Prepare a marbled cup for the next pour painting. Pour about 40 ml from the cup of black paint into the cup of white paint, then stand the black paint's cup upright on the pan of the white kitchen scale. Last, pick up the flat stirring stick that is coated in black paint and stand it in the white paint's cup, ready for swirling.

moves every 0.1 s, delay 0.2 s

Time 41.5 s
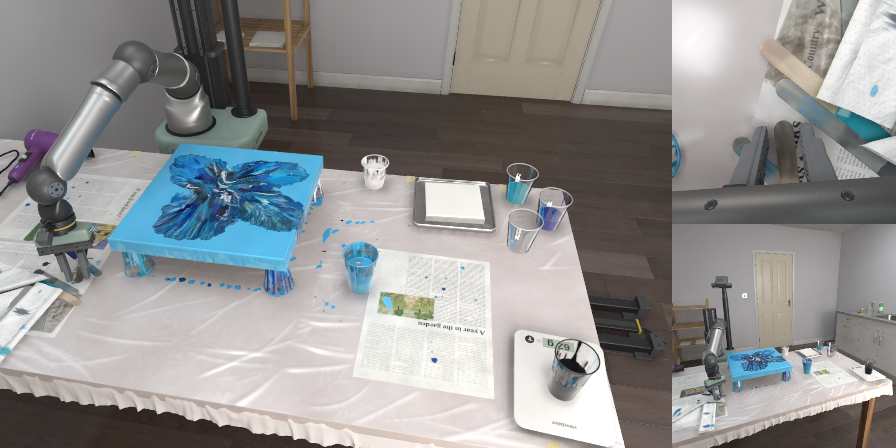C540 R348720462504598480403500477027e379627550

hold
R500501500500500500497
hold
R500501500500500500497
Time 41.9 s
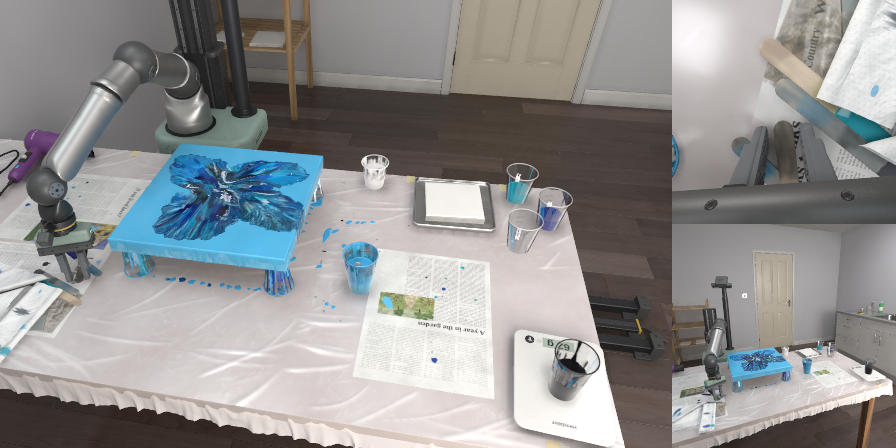C540 R348720462504598479403500477027e379627550

hold
R500501500500500500497
hold
R500501499500500500497
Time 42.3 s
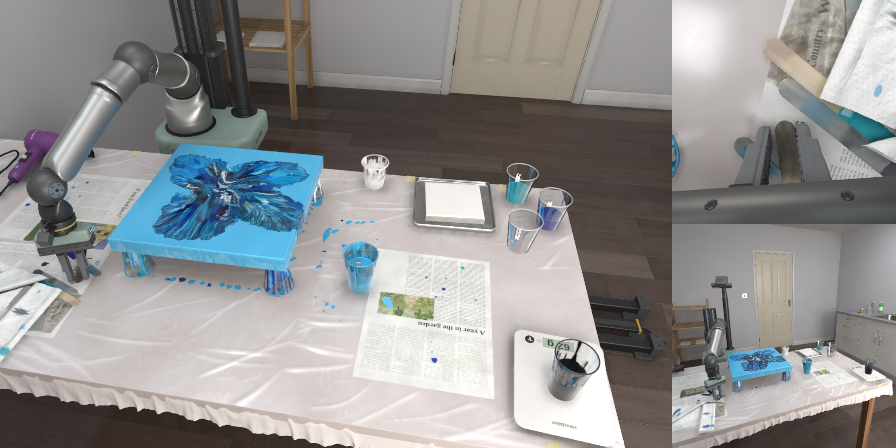C540 R348720462505598480403500477021e379627550

hold
hold
hold
R500500500
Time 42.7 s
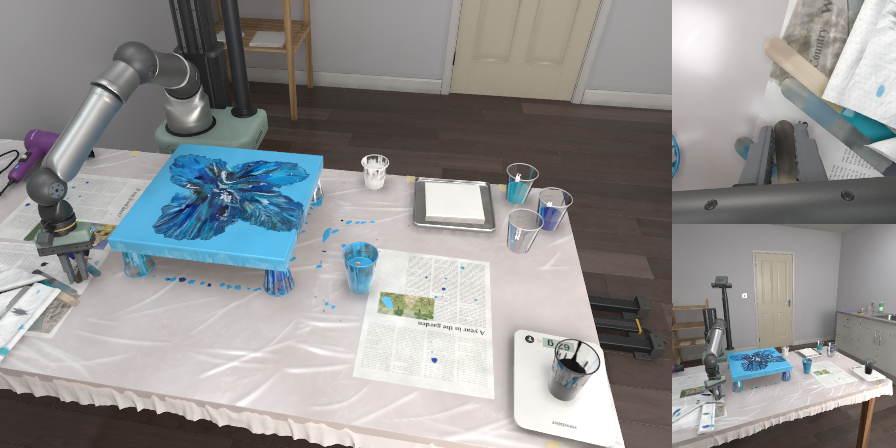C540 R348720462505598480403500477018e379627550

R500497500
R499491501499500500500
R499484502497499499500
R498476504496498499500
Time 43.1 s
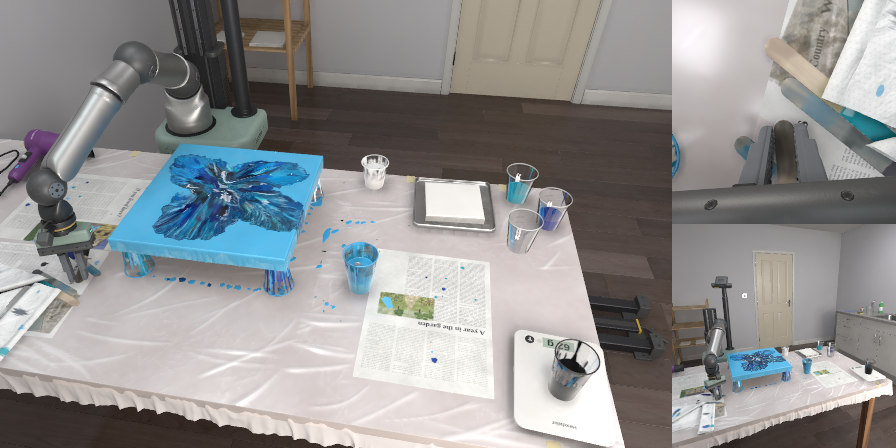C540 R348720462505598480403500477017e379627550

R497468506494498498500
R498461508493498498500
R499458509492497498500
R506460511491495497500
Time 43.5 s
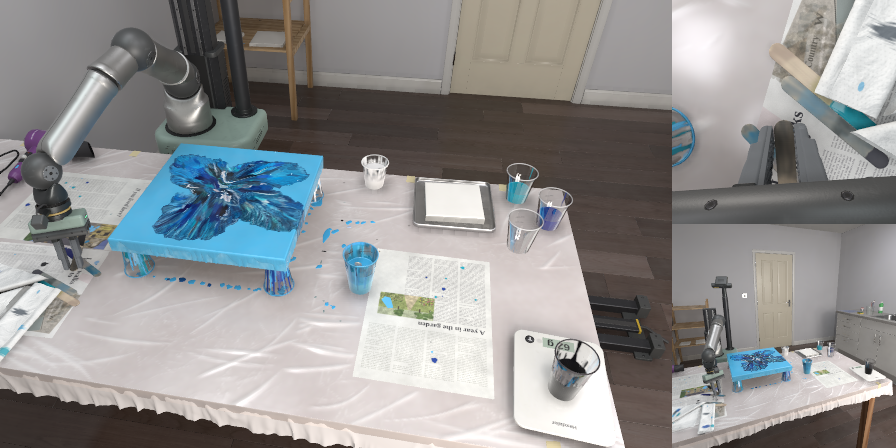C540 R347710464507596474403500475017e378619555

R514462513492494497500
R525467513493492498500
R534472514494491498500
R541476515495491497500
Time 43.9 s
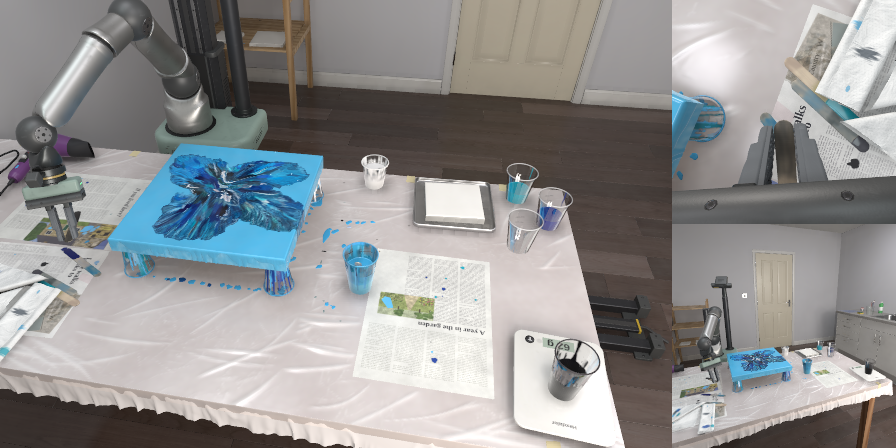C540 R349692468512592462405500469017e377605568

R547479515496490497500
R549481516496489498500
R548480517496489498500
R548480516496490497500
